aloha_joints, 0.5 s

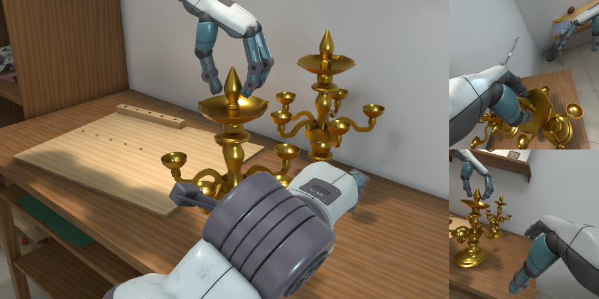R joints 28 44 35 112 85 -79 -9, 602 -498 278, 29 43 -86, 88 23 41, 119, tips 21 -14 152, 30 130 154, 6 130 155. L joints 136 22 -99 102 85 -54 41, 689 -169 371, 2 -2 -100, -70 71 -2, 36, tips 22 -30 153, 33 -86 155, 9 -86 154. Torso joints 469. Base. Camera 236 -939 664, 44 79 -42, 86 -50 -3
[2.369, 0.379, -1.730, 1.774, 1.488, -0.943, 0.719, 0.30, 0.022, -0.030, 0.153, 0.033, -0.086, 0.155, 0.009, -0.086, 0.154, 0.494, 0.772, 0.602, 1.959, 1.477, -1.380, -0.155, 1.00, 0.021, -0.014, 0.152, 0.030, 0.130, 0.154, 0.006, 0.130, 0.155, 0.469, 0.000, 0.000, 0.000]

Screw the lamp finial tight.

[2.357, 0.189, -1.681, 1.747, 1.250, -1.575, 1.729, 0.22, 0.022, -0.035, 0.153, 0.033, -0.081, 0.155, 0.009, -0.081, 0.154, 0.490, 0.769, 0.604, 1.958, 1.477, -1.380, -0.158, 1.00, 0.021, -0.014, 0.152, 0.030, 0.130, 0.154, 0.006, 0.130, 0.155, 0.470, 0.000, 0.000, 0.000]
